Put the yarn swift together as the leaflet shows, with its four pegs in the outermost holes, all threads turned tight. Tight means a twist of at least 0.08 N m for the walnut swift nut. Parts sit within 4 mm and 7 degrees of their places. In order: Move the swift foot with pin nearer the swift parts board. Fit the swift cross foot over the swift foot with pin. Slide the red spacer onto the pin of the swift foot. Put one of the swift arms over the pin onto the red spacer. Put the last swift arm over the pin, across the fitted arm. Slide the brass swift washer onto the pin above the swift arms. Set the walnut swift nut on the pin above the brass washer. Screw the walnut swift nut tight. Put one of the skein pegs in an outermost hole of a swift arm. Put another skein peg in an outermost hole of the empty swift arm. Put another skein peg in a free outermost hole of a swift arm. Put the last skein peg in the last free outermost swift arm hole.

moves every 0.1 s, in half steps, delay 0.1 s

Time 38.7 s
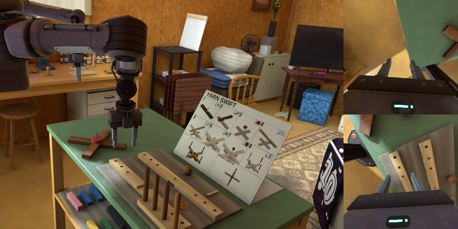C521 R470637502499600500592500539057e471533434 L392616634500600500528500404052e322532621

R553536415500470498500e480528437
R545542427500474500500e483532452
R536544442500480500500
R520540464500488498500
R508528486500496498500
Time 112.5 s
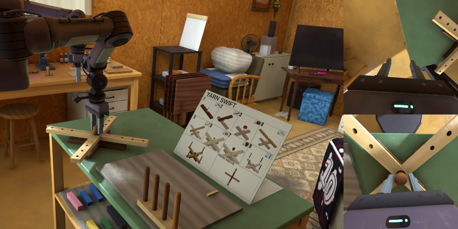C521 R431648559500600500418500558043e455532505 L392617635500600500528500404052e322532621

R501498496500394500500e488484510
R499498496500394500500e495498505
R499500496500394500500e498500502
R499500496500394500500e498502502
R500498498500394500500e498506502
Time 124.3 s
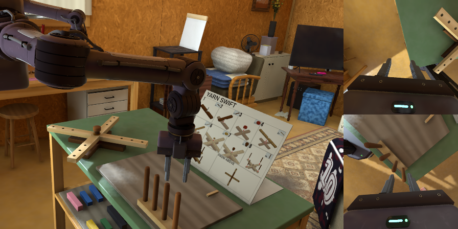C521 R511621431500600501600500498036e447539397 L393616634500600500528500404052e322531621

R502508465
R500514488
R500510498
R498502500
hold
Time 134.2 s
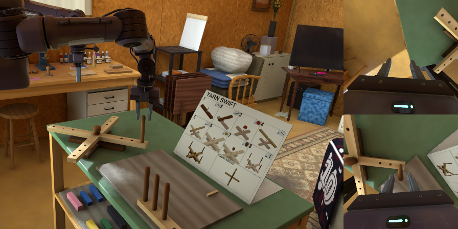C521 R480621546500600500600500499036e470524475 L392617635500600500528500404052e322531621

R504428424500498500500e499438431
R507454405500496500500e499454419
R507478397500496500500
R513498392
R521508392498496500500
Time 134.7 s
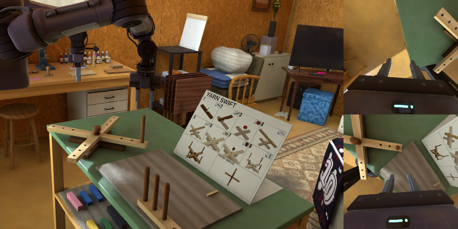C521 R482607523501600500600499502036e471515449 L392616634500600500528500404052e322531621

R527512395
R536516398500496500500e487514421
R543518403
R546518406500498500500
R552520405498496500500
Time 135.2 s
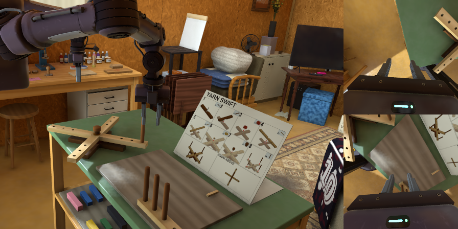C521 R492611495501600501600499505036e466520426 L392616634500600500528500404052e322531621

R554520409
R552520409500498500500
R548518406500496500500
R539514401
R528510397500496498500
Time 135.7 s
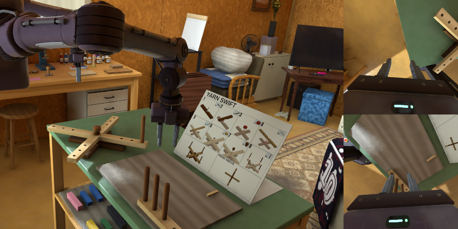C521 R505617472500600500600500508036e462526415 L393617634500600500528500404052e322531621

R512506398500496498500
R493502398
R483502410500498500500
R481510430500496500500
R488516455
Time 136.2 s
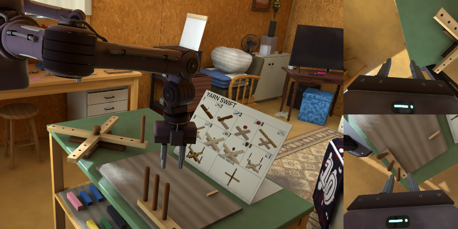C521 R507619442500600501599500512036e448537398 L392616634500600500528500404052e322531621

R494520479
R497516494
hold
R498500500
hold
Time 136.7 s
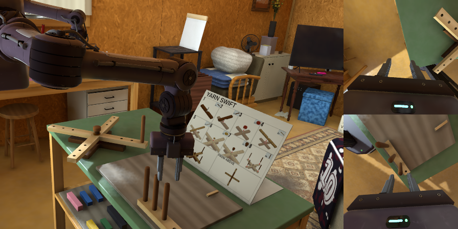C521 R506623438500600500599500512036e447538397 L393617634500600500528500404052e322531621

hold
hold
R496498503
R497498505
hold
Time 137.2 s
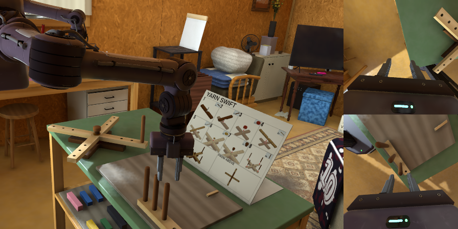C521 R506623438500600501599500512036e447538397 L393616634500600500528500404052e322531621

R496498501
hold
hold
R498510500
R498526500498500500500
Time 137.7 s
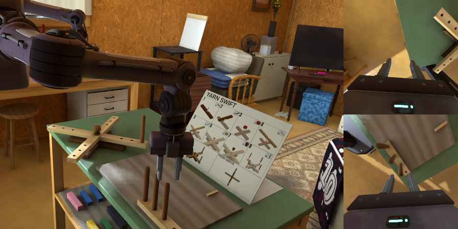C521 R506624438500600501599500512036e447538397 L393616634500600500528500404052e322531621

R498548498
R500562498e515506514 Le507500503
R498560498
R496552499
R498536498
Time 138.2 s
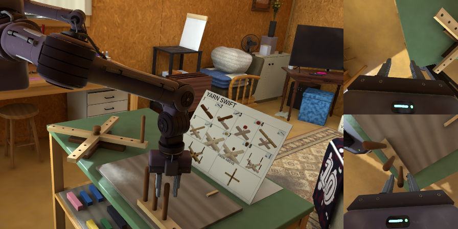C521 R506638438500600499599500512036e450539399 L393616634500600500528500404052e322531621

R498524498
R498510500
hold
hold
R498498500500500500464
hold
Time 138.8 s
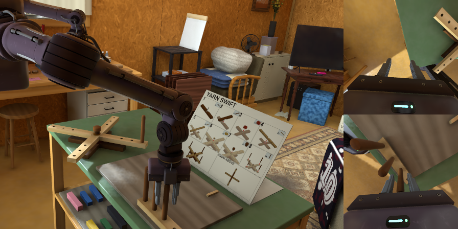C521 R506643438500600500599500512036e452539401 L393616634500600500528500404052e322531621

hold
hold
hold
hold
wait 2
R498484498
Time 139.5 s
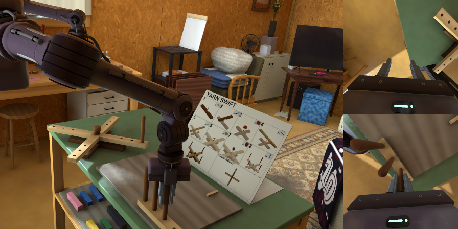C521 R506643438500600500599500512015e452539401 L393616634500600500528500404052e322531621

R498468500
R497442505
R498420511
R501418528500496500500
R503430550500490500500
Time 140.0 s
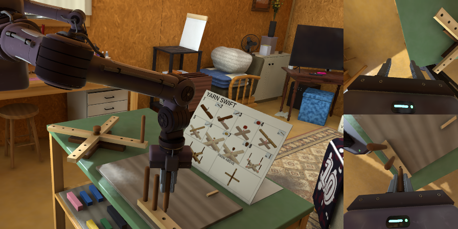C521 R506629440500600500599500513015e449538399 L393616634500600500528500404052e322531621

R506456574498482500500
R505480591498474500500
R486498592500472500500
R465506588502472500500
R439508576502472500500
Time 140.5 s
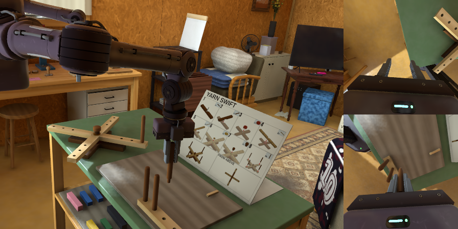C521 R505622463500600499594500533015e459534410 L393617635500600500528500404052e322531621

R421506567502472500500
R411504559502474500500
R406504554500474502500
R406506552500474502500
R405506548500474500500e518492531
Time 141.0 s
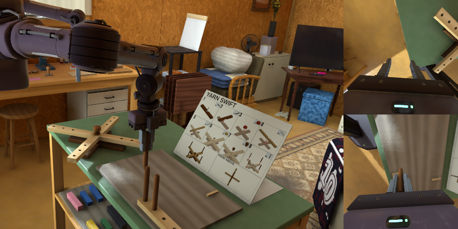C521 R485623479501600500584500555015e462534413 L392616634500600500528500404052e322531621

R403504546500474500500e523488536
R400502545500474502500e525492548
R400504545500474502500e529494558
R402502544502476500500e528494566
R404500544502476500500
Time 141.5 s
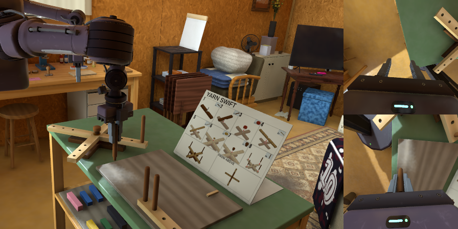C521 R458625493500600499567500574015e468532424 L392617634500600500528500404052e322531621

R402502542500474502500
R402500544500474502500
R404502542500474500500e511480624
R415508536500478500500e500478620
R430512527500482500500e495500594
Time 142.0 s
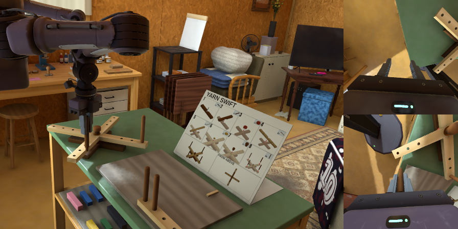C521 R429626507501600500545500589015e474528460 L393617634500600500528500404052e322531621

R458518516500490502500e496514554
R484522503
R497522496
R499516496502500500500
R500508498
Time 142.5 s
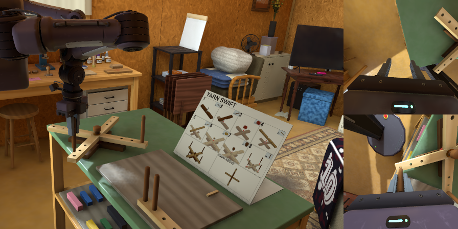C521 R421631510500600500540500592015e473532468 L392617634500600500528500404052e322531621

hold
hold
hold
hold
hold
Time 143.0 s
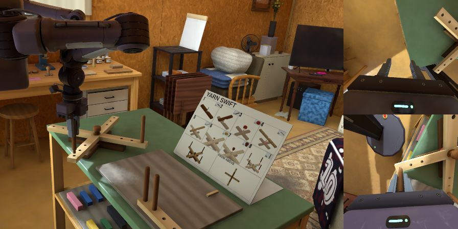C521 R421632510500600500539500592015e473533468 L392617635500600500528500404052e322531621

R501500496
R501500494
R501500496
hold
hold
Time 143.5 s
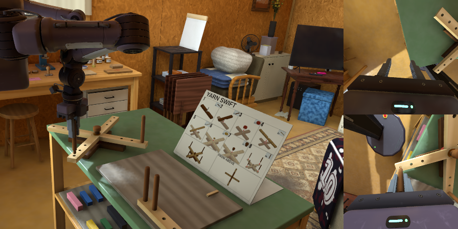C521 R422632510500600500539500592015e473533468 L392617635500600500528500404052e322531621

hold
R497502496
R493504497
R495508497
R498510498
R500512498
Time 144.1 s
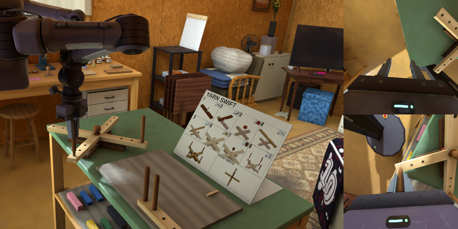C521 R421634510500600500540500592015e473534469 L392617635500600500528500404052e322531621

R499512496
R497514496
R498514498
R498510498
R496508499
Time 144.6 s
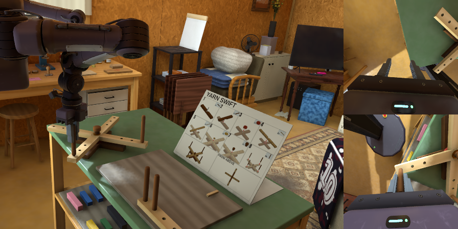C521 R421637510500600500540500592015e473537469 L392617635500600500528500404052e322531621

hold
R499500496
hold
hold
R500500498500500500521
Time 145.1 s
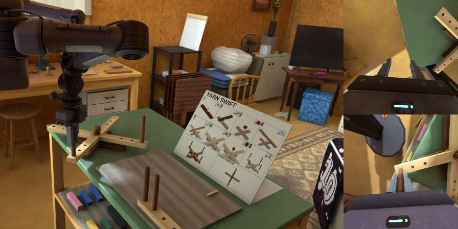C521 R420638510500600500539500592015e473537470 L392617635500600500528500404052e322531621

hold
hold
hold
hold
hold
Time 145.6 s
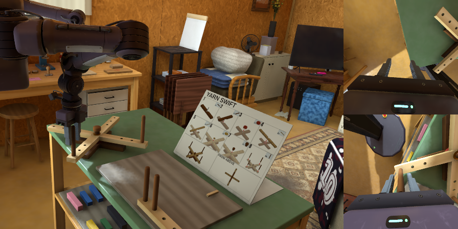C521 R420638510500600500539500592036e473537470 L392617635500600500528500404052e322531621

R499496496
R499486496
R499472496
R500448498
R505426495
R515412491e499430460
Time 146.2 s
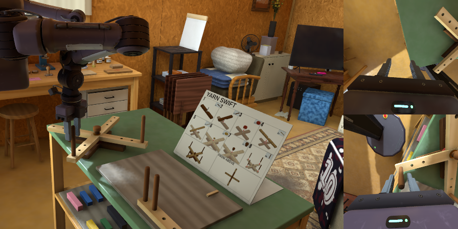C521 R421629510500600500539500592036e473530466 L392617635500600500528500404052e322531621

R528408487e491412443
R547420479e487428419
R564442472e484450403
R581470467e482472404
R593494465e485500409
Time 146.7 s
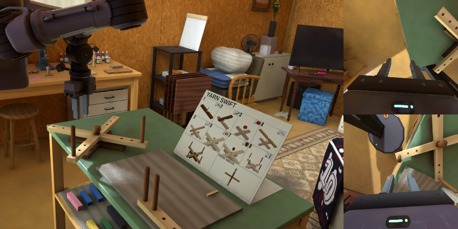C521 R433609505500600501539499592036e469513443 L392617634500600500528500404052e322530621

R597512464e488518423
R597518466
R598514468
R596508468
R597500472
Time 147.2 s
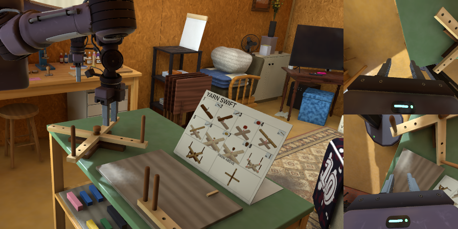C521 R461612496500600500539500592036e466520425 L393617634500600500528500404052e322531621

R598494472
R595492462
R586494450e490504481
R570502430e484514466
R553508415
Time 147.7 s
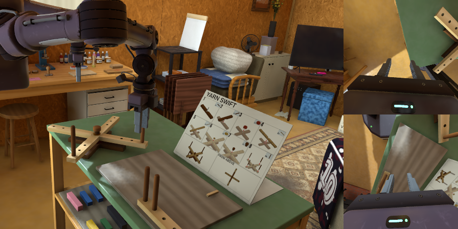C521 R487611485500600501539500592036e462523416 L393617635500600500528500404052e322531621

R537514404
R526516400
R521520403498500500500
R519524407
R516526424
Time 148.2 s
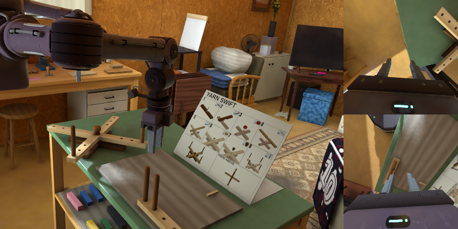C521 R496616458500600501539500592036e451534400 L392616634500600500528500404052e322531621

R512526443
R505524471
R500520490
R498510498
hold
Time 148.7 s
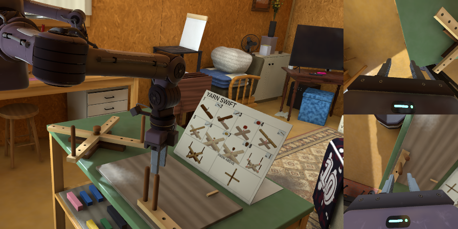C521 R499623448500600500539500592036e448537398 L393616634500600500528500404052e322531621

hold
hold
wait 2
R496498501
R494498503
hold
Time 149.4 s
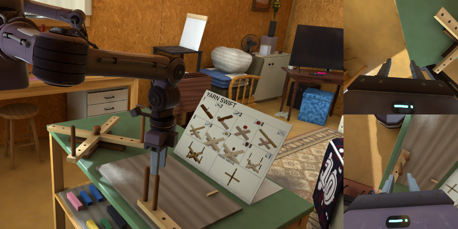C521 R498623448500600500539500592036e448537398 L393616634500600500528500404052e322531621

hold
hold
R498512498
R498528498
R498548498e510506508 Le507500503
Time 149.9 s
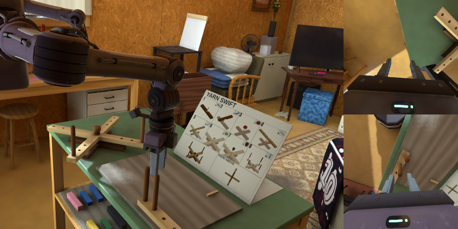C521 R498625448500600500539500592036e448537398 L393616634500600500528500404052e322531621

R498562498
R497562496
R498552500
R498540498
R498524498
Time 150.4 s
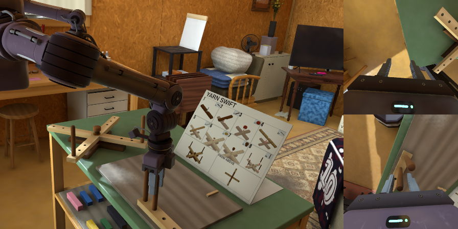C521 R498642448499600500539501592036e452539401 L393616634500600500528500404052e322531621

R498510500e503508504 Le507500503
hold
hold
R498496500500500498464
R498498500
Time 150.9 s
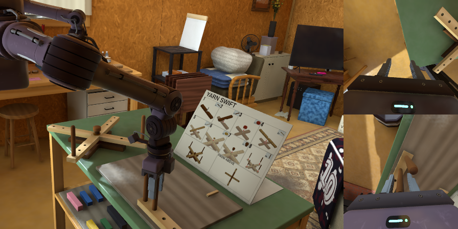C521 R498643448500600500539500592036e452540401 L393616634500600500528500404052e322531621

hold
hold
R498498498
hold
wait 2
R498486500
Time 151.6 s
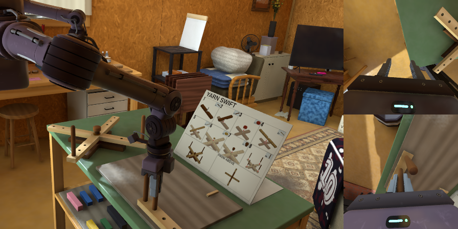C521 R498643448500600500539500592015e452540401 L393616634500600500528500404052e322531621

R498472500
R500460510
R504454524
R511454549
R516456576
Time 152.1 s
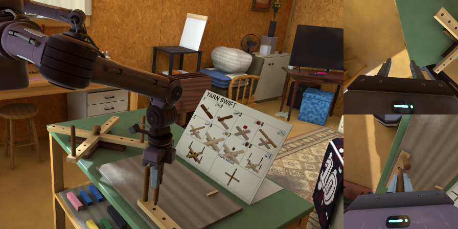C521 R499634452501600500540500592015e454538403 L392616634500600500528500404052e322531621

R517464592
R516470599e552474572
R506478601
R498482602502500500500
R492488601
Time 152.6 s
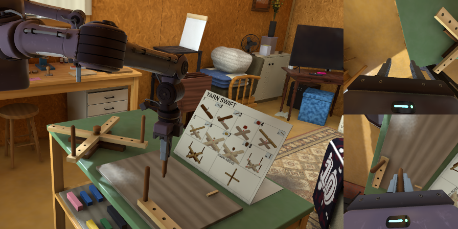C521 R503626479500600500539500592015e467533422 L393617634500600500528500404052e322531621

R491492603
R489494604
R487496604e522484598
R487494604e515478603
R486494602
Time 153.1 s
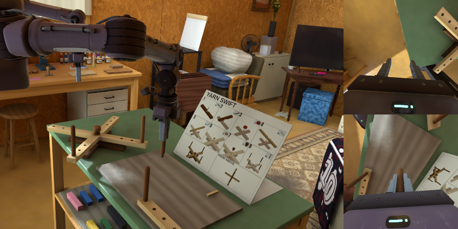C521 R501625506500600500540500592015e473531441 L393616634500600500528500404052e322531621

R482496599
R482496599
R480498601
R473498598
R469496597
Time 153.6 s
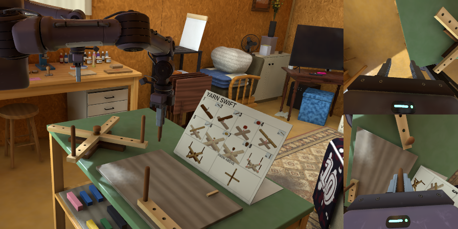C521 R496624538500600500540500592015e472532474 L392617634500600500528500404052e322531621

R462498594
R452500590e457498595
R442500582e451492588
R432498572
R420502562
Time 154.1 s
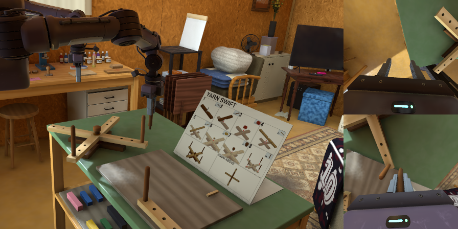C521 R483624564500600500539500592015e461532497 L392617635500600500528500404052e322531621

R422504551
R431502543
R449502530
R469502518
R487500505
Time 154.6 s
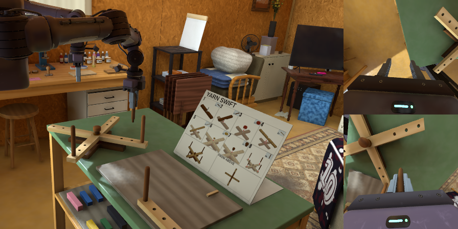C521 R466625577500600500539500592015e454534506 L392617635500600500528500404052e322531621

R495500497
hold
R499498496
hold
R499498496500502500500
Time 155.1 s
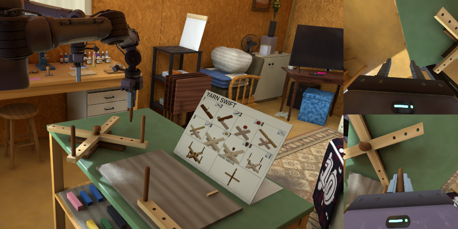C521 R464626578500600500539500592015e453535507 L393617634500600500528500404052e322531621

B500506500
B499517500
B499529501
R491498504 B498538502
B498544502
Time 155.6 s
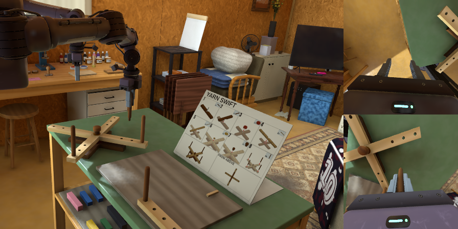C521 R460625584500600501540500592015e446535517 L388616641500600500528500404052e315531630

B498546501
B498544501
B498538501
B499529500
B499519500
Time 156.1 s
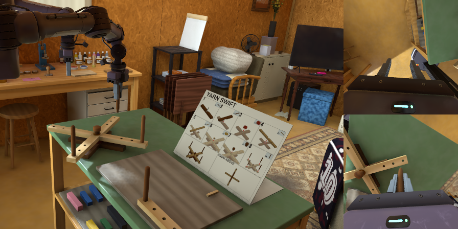C521 R444625606500600500540500592015e433534534 L371617662500600499529499404052e301531648

hold
hold
hold
hold
hold
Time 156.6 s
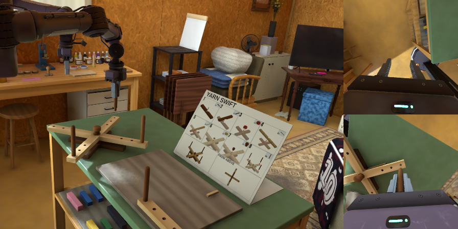C521 R443625607500600500540500592015e432534536 L371616663500600500529500404052e300531650

hold
hold
hold
hold
hold
